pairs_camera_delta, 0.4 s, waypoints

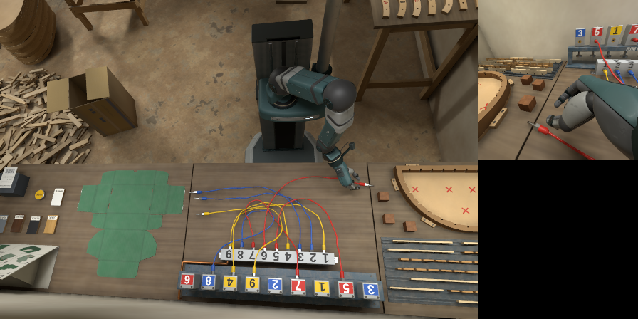R 518 101 1312, 79 30 53, -12 93 -36, 12, tips 15 28 124, 15 66 125, 6 44 74. Base. Camera 1388, -14 -37 -92

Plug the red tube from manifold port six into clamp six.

position x=+7 y=-1 z=+30 rotation rx=+1.0 ry=+1.7 rz=-0.7 grip=-1 thumb thumb_x=+0 thumb_y=+0 thumb_z=+0 index index_x=+0 index_y=+0 index_z=+0 middle middle_x=+1 middle_y=+0 middle_z=+1 | base forward=+0 left=+0 turn_left=-0.1
